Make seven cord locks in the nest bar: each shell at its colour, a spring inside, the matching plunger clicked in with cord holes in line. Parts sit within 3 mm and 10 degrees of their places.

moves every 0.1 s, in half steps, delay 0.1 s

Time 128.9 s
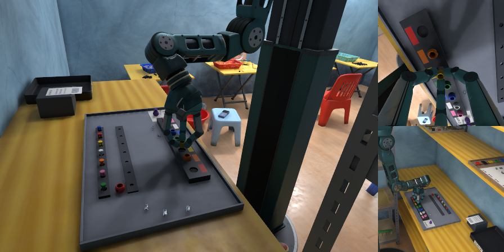C527 R499585394500600500415500552015t500484652i513507652m486508652e540520437

R500514500
R500512500
R500508500t500509496i489494494m512492493
Rt500503499i496498498m504497498
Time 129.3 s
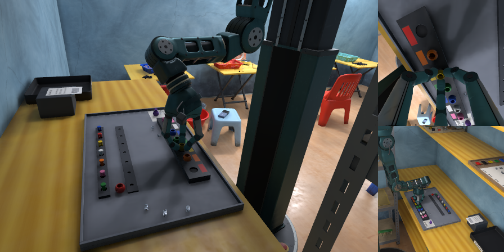C527 R499588394500600500415500552015t500484652i513507652m486508652e540520437

Rt500499500i501500500m499500500
Rt500499500m499501500
Rt500498500i501501500m499501500
Rt500498500i502501500m498501500
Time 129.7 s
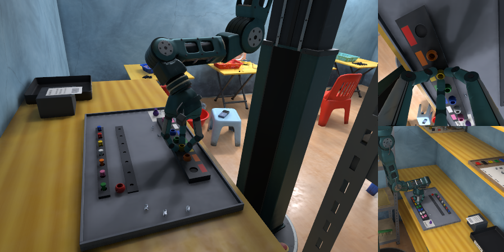C527 R499588394500600500415500552019t500482652i515508652m484509652e540520437

hold
hold
Ri502501500m499501500
Rt500499500i502501500
Rm499501500
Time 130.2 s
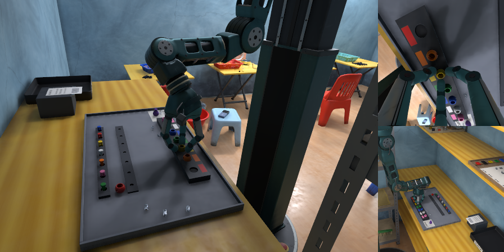C527 R499588394500600500415500552024t500479652i518510652m482510652e540520437

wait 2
R500492500
R499484498500502500500
R495480491500508500500
R486478484500516500500
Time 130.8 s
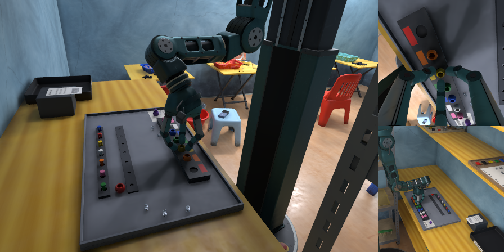C527 R499586393500600500415500553025t500479652i518510652m482511652e540520437

R471486465500536500500
R457494447500554500500
R444500434500568500500
R440500427500574500500
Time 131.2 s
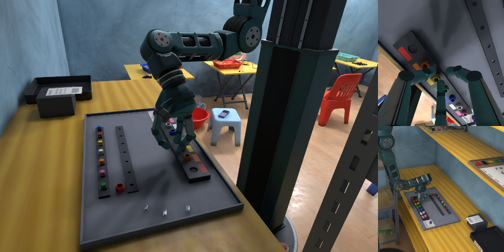C527 R492583385500600500436500577025t500479652i518510652m482511652e535519433

R439500426498578501500
R438500424499578503500
R439500426499578503500
R440498427499576503500
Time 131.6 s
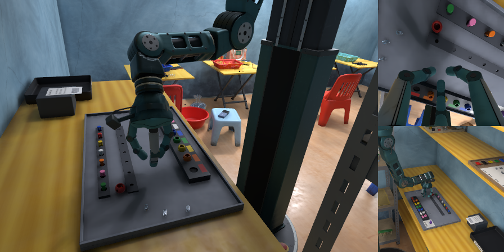C527 R479583368501600501488499599025t500479652i518510652m482511652e527515424

R447502436499566503500
R457506447499554503500
R472508467499534503500
R487506485501516502500
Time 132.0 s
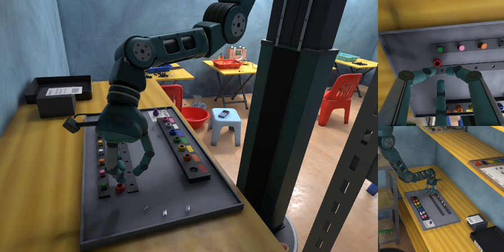C527 R468584356500600500533500595025t500479652i518510652m482511652e521510415

R495504497500506500500
hold
R500500500
R500500500501500502500
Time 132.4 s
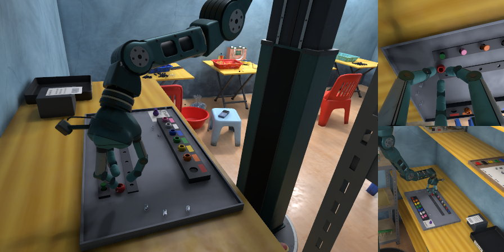C527 R467585355500600500537500593025t500479652i518510652m482511652e520510414

hold
hold
hold
R498500501496500495500
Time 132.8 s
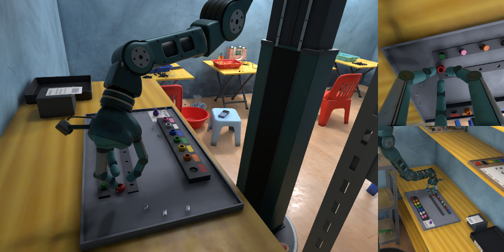C527 R467585355500600500537500593025t500479652i518510652m482511652e520510414

R496502499495500491500
R494508500496500487500
R496518501496500487500
R496522499495500491500
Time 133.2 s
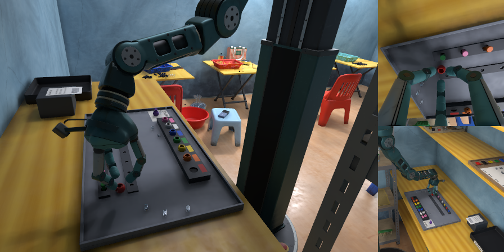C527 R467587354508600497537500593025t500479652i518510652m482511652e516507413

R498524501t500503500i498499500m502499500
R500518500t500505500i496498500m504498500
R500512500t500505500
R500506500t500505500i496498500m504498500
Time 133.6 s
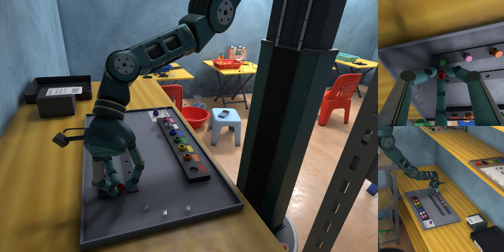C527 R466591354510599495537501593019t500483652i515509652m484509653e513505411

Rt500501500i499500500m501500500
Rt500505498i494496497m507496497
Rt500509495i488493493m513492493
Rt500513493i484491490m517490490
Ri485491491
